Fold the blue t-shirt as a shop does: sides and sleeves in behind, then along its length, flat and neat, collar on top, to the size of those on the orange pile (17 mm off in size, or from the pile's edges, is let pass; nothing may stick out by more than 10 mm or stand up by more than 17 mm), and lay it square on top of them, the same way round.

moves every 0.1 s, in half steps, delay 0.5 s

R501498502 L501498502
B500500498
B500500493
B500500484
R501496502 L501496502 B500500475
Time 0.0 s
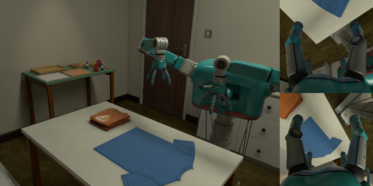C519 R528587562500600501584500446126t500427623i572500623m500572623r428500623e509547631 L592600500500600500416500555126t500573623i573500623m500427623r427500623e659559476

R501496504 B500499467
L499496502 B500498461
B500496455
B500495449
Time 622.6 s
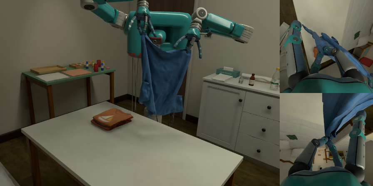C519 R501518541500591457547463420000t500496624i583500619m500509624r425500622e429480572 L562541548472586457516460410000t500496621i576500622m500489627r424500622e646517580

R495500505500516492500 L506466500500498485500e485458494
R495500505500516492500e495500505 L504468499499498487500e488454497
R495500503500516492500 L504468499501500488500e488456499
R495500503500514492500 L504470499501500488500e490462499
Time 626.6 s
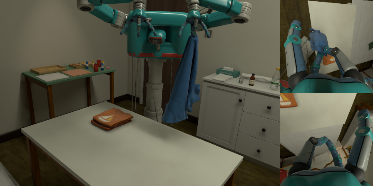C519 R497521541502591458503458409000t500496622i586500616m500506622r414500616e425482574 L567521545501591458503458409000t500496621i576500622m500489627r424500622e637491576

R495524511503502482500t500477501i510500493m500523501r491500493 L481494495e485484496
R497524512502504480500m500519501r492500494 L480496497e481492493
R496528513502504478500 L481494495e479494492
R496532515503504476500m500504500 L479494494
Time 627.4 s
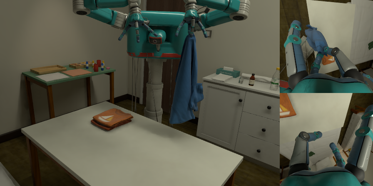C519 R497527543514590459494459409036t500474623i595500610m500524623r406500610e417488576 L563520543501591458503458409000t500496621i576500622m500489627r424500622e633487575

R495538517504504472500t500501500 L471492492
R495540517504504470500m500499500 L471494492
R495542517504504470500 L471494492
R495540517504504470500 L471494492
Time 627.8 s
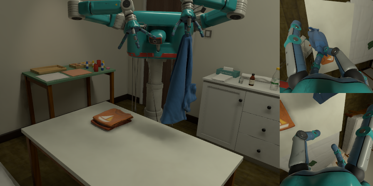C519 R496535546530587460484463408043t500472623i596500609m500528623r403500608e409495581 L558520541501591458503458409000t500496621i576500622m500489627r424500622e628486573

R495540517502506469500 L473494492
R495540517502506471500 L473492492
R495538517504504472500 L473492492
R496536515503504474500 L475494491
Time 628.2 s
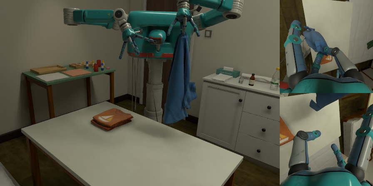C519 R496544549547579461474471408041t500473623i596500609m500527623r403500608e400504589 L552519539501591458503458409000t500496621i576500622m500489627r424500622e622485571

R496534513503504476500 L477494494
R496532513503502476500 L479494494
R496530513502502478500 L479496494
R496528513503504480500 L481496495
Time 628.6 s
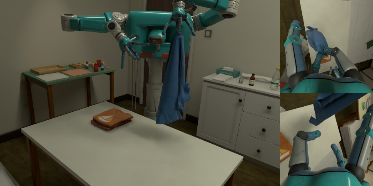C519 R495553551561569461465479409040t500473623i596500609m500527623r403500608e393513598 L546518537501591458503458409000t500496621i576500622m500489627r424500622e615485569

R499526512503504482500 L483494495
R499522510502502484500 L485494496
R498518508502502486500 L486496498
R498508506500502492500 L492496500
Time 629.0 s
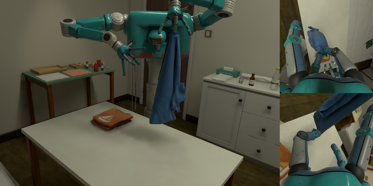C519 R494561554572557460459489410040t500473623i596500609m500527623r403500608e390520607 L541517535501591458503458409000t500496621i576500622m500489627r424500622e610484568

R499500502
hold
hold
hold
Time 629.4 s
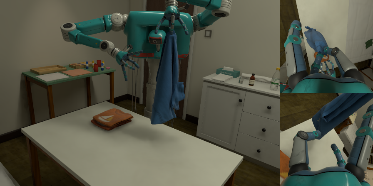C519 R494567556579546459455497411040t500473623i596500609m500527623r403500608e389527612 L536517533501591458503458409000t500496621i576500622m500489627r424500622e605484568

L499496502501500498500
hold
hold
L501498502
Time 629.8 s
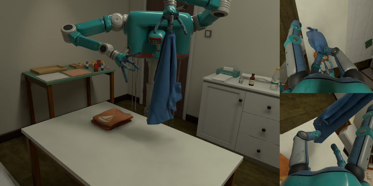C519 R493569557581542459454500411040t500473623i596500609m500527623r403500608e388529614 L535517533501591458503458409000t500496621i576500622m500489627r424500622e604483568

hold
hold
hold
hold
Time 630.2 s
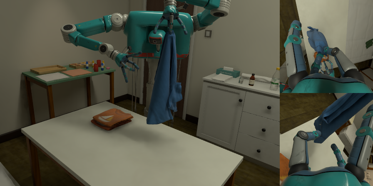C519 R493569557581542459454500411040t500473623i596500609m500527623r403500608e388529614 L535517533502591458503458409000t500496621i576500622m500489627r424500622e604483568

hold
hold
hold
hold
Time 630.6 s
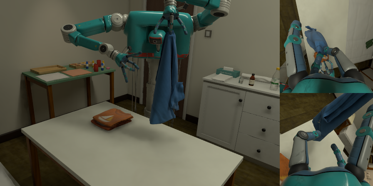C519 R493569557581542459455500411040t500473623i596500609m500527623r403500608e388529613 L535517533502591458503458409000t500496621i576500622m500489627r424500622e604483568

hold
hold
hold
hold
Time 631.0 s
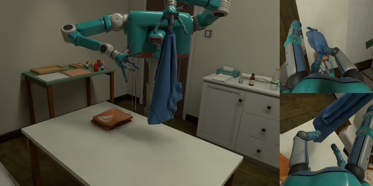C519 R493569557581542459455500411040t500473623i596500609m500527623r403500608e388529613 L535517533502591458503458409000t500496621i576500622m500489627r424500622e604483568

hold
hold
hold
hold
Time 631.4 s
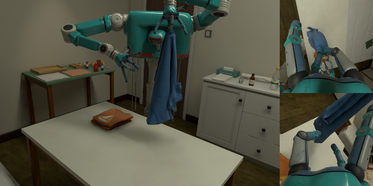C519 R493569557581542459454500411040t500473623i596500609m500527623r403500608e388529613 L535517533502591458503458409000t500496621i576500622m500489627r424500622e604483568

hold
hold
hold
hold
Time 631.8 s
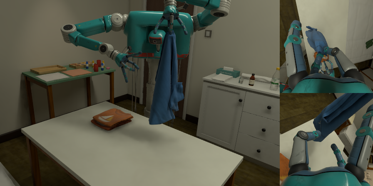C519 R493569557581542459454500411040t500473623i596500609m500527623r403500608e388529613 L535517533502591458503458409000t500496621i576500622m500489627r424500622e604483568

hold
hold
hold
hold
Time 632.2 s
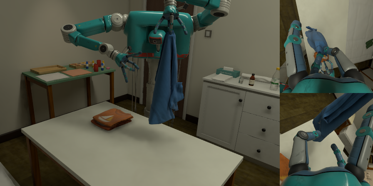C519 R493569557581542459454500411040t500473623i596500609m500527623r403500608e388529613 L535517533502591458503458409000t500496621i576500622m500489627r424500622e604483568

hold
hold
hold
hold
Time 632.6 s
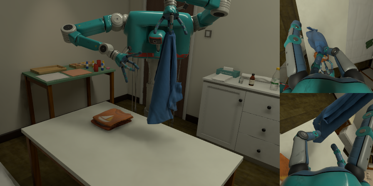C519 R493569557581542459454500411040t500473623i596500609m500527623r403500608e388529613 L535517533502591458503458409000t500496621i576500622m500489627r424500622e604483568

hold
hold
hold
hold
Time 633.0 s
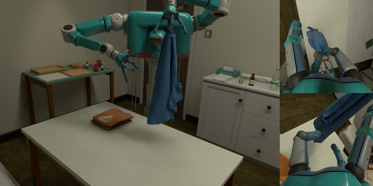C519 R493569557581542459454500411040t500473623i596500609m500527623r403500608e388529613 L535517533502591458503458409000t500496621i576500622m500489627r424500622e604483568

hold
hold
hold
hold
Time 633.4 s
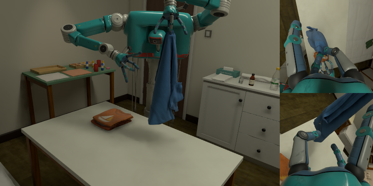C519 R493569557581542459454500411040t500473623i596500609m500527623r403500608e388529613 L535517533502591458503458409000t500496621i576500622m500489627r424500622e604483568

hold
hold
hold
hold
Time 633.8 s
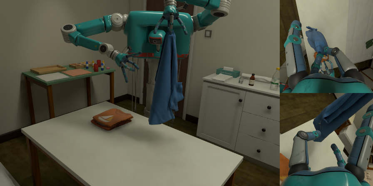C519 R493569557581542459454500411040t500473623i596500609m500527623r403500608e388529613 L535517533502591458503458409000t500496621i576500622m500489627r424500622e604483568

hold
R504498499500498500500t500498500m500502500
R508498494501496498500
R512498487501494498500
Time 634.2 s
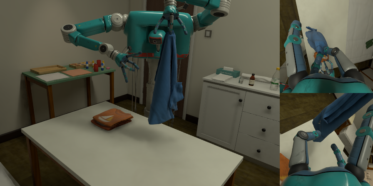C519 R493569557581542459454500411040t500473623i596500609m500527623r403500608e388529613 L535517533502591458503458409000t500496621i576500622m500489627r424500622e604483568

R515496483498492499500
R517496482499490498500
R520498481501490498500
R522498479501488498500
R526496480499486498500
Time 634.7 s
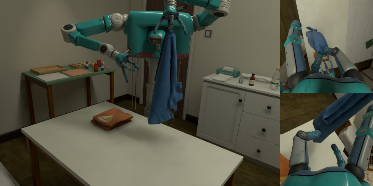C519 R494569556581542460456500410042t500472623i596500609m500528623r403500608e389528612 L535517533502591458503458409000t500496621i576500622m500489627r424500622e604483568

R525496478499488498500
R526498482501488498500
R525502486500488500500
R526506489500488500500
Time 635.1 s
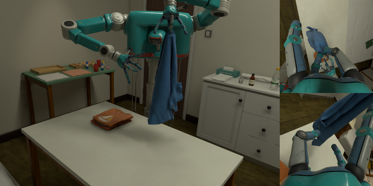C519 R499569552585541466463500407044t500471623i596500609m500529623r403500608e392522602 L535517533502591458503458409000t500496621i576500622m500489627r424500622e604483568

R527510493500490500500
R528512497501492498500
R523512498499494498500
R518512501498496499500
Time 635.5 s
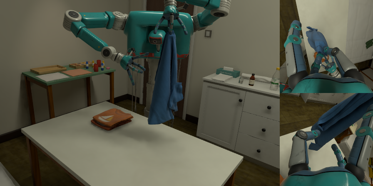C519 R505569547589539474472500404044t500471623i596500609m500529623r403500608e402508587 L535517532502591458503458409000t500496621i576500622m500489627r424500622e604483568

R515510504500496500500
R512506503
R506502502
hold
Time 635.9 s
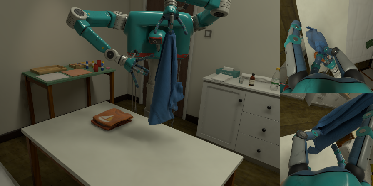C519 R510571545590538481479500402044t500471623i596500609m500529623r403500608e410506579 L535517533502591458503458409000t500496621i576500622m500489627r424500622e604483568

hold
hold
hold
hold
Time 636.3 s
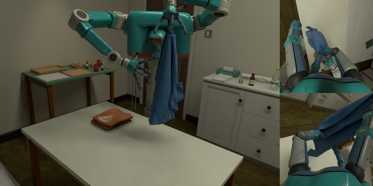C519 R515574545591538484483500402044t500471623i596500609m500529623r403500608e413508576 L535517533502591458503458409000t500496621i576500622m500489627r424500622e604483568

hold
hold
hold
hold
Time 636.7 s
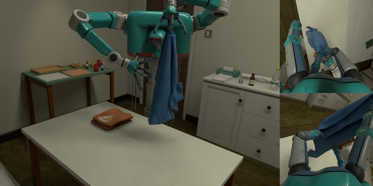C519 R515575545591538484482500402044t500471623i596500609m500529623r403500608e413508576 L535517533502591458503458409000t500496621i576500622m500489627r424500622e604483568

R506500502
R513502499
R517504499
R519504499
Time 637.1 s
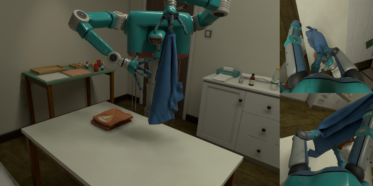C519 R515575545591538484482500402044t500471623i596500609m500529623r403500608e413508576 L535517533502591458503458409000t500496621i576500622m500489627r424500622e604483568

R521506500
R523506498
R525506499
R523506498
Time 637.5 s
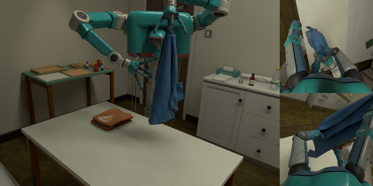C519 R516575545591538484482500402044t500471623i596500609m500529623r403500608e414509576 L535517533502591458503458409000t500496621i576500622m500489627r424500622e604483568

R521506500
R518506501
R517504499
R515502500
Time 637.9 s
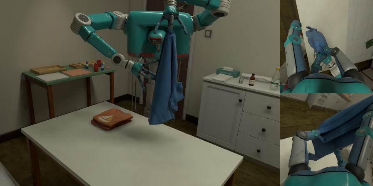C519 R521577544591538484482501402044t500471623i596500609m500529623r403500608e417513574 L535517533502591458503458409000t500496621i576500622m500489627r424500622e604483568

hold
R501498502
R499498502498498499500
hold
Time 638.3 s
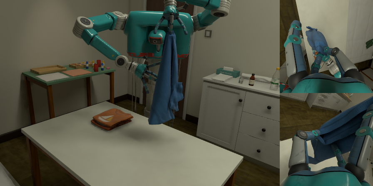C519 R526579544591537484482501402044t500471623i596500609m500529623r403500608e419517573 L535517533502591458503458409000t500496621i576500622m500489627r424500622e604483568

hold
hold
hold
hold
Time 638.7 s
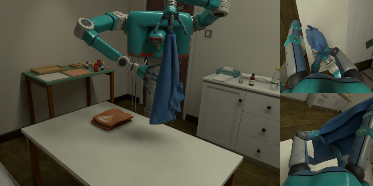C519 R527579543591537484482501402044t500471623i596500609m500529623r403500608e421519572 L535517532502591458503458409000t500496621i576500622m500489627r424500622e604483568

hold
hold
hold
hold
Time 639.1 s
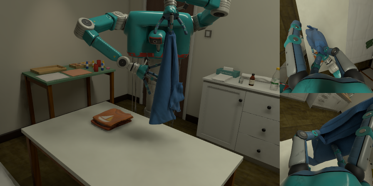C519 R527579543592537484483500401044t500471623i596500609m500529623r403500608e421518572 L535517532502591458503458409000t500496621i576500622m500489627r424500622e604483568

hold
hold
hold
Rt500505500m500494500
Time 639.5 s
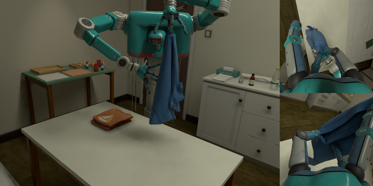C519 R527579543591537484483500401044t500471623i596500609m500529623r403500608e421518572 L535517533502591458503458409000t500496621i576500622m500489627r424500622e604483568

hold
Rt500505500
Rt500505500m500494500
Rt500505500m500494500
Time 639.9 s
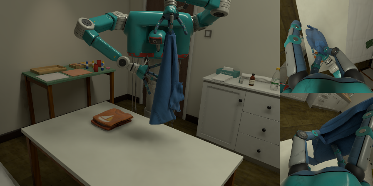C519 R527579543591537484483500401044t500471623i596500609m500529623r403500608e421518572 L535517533502591458503458409000t500496621i576500622m500489627r424500622e604483568

Rt500505500m500494500
Rt500505500m500494500
Rt500505500m500494500
Rt500505500m500494500
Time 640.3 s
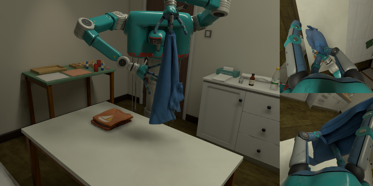C519 R527579543591537484483500401034t500476623i596500609m500524623r403500608e421518572 L535517533502591458503458409000t500496621i576500622m500489627r424500622e604483568

Rt500505500m500494499
Rt500505500m500494499
Rt500505500m500494500
Rt500505500m500495500
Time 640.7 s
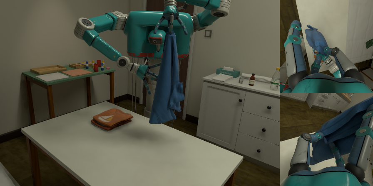C519 R527579543591537484483500401024t500481623i596500609m500518624r403500608e421518572 L535517533502591458503458409000t500496621i576500622m500489627r424500622e604483568

Rt500505500m500495500
Rt500505500m500494501
Rt500505500m500493502
Rt500506500m500492501
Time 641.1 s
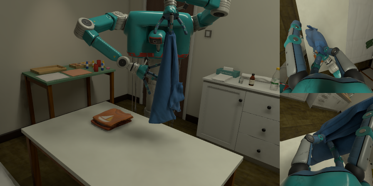C519 R527579543591537484483500401010t500488623i596500609m500511623r403500608e421518572 L535517533502591458503458409000t500496621i576500622m500489627r424500622e604483568

Rt500507499m500492498
Rt500505497m500490496
Rt500513492i498500501m500477488r502500502
Rt500520485i496500504m500465477r505500504
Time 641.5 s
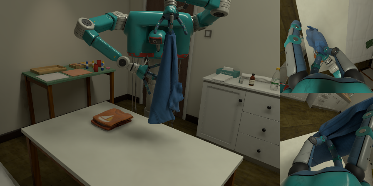C519 R527579543591537484483500401000t500493624i596500609m500506624r403500608e421518572 L535517533502591458503458409000t500496621i576500622m500489627r424500622e604483568

Rt500524483i495500504m500462472r506500505
Ri495500504r506500505
Ri495500504r505500504
Ri495500504r505500504
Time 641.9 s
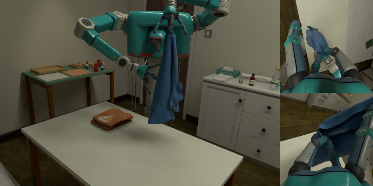C519 R527579543591537484483500401000t500495625i596500609m500506628r403500608e421518572 L535517533502591458503458409000t500496621i576500622m500489627r424500622e604483568

Ri494500504r505500504
Ri494500504
Ri495500503
Ri495500503
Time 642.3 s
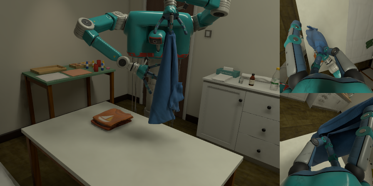C519 R527579543592537484483500401000t500495624i592500612m500502626r409500613e421518572 L535517533502591458503458409000t500496621i576500622m500489627r424500622e604483568

hold
Ri496500502
hold
Ri497500501
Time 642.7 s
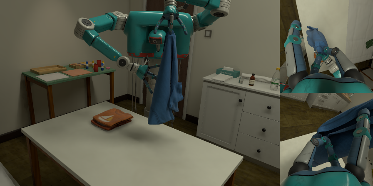C519 R527580543592537484483500401000t500495624i585500617m500502626r414500617e421518572 L535517533502591458503458409000t500496621i576500622m500489627r424500622e604483568

Ri497500501
Ri497500501
hold
hold
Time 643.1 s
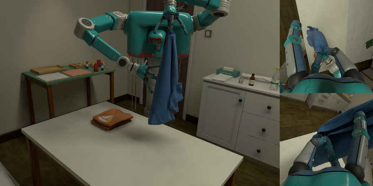C519 R527579543592537484483500401000t500495624i579500620m500502626r415500617e421518572 L535517533502591458503458409000t500496621i576500622m500489627r424500622e604483568

hold
hold
hold
hold
Rt500521485m500467476
